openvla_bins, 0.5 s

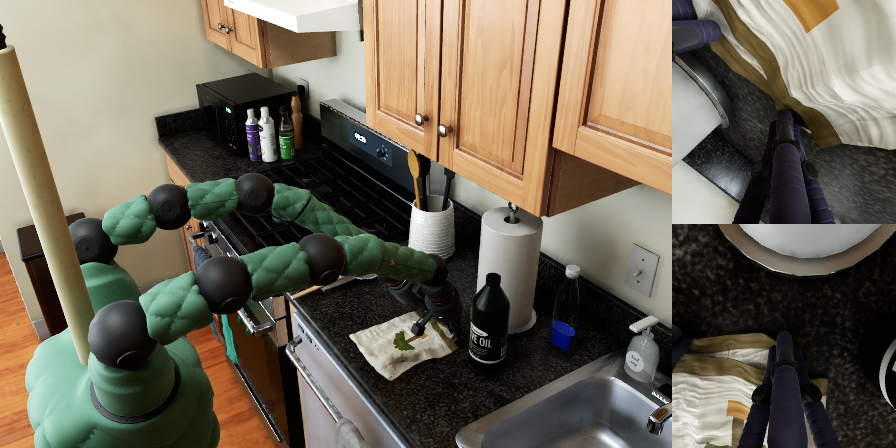R 306 273 1558, 36 69 63, 87 0 -50, 6. L 259 231 1638, 64 60 48, -74 65 18, 2. Camera 1027, -5 -87 -49

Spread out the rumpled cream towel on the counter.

128 128 129 128 128 128 19 128 128 129 128 128 128 0
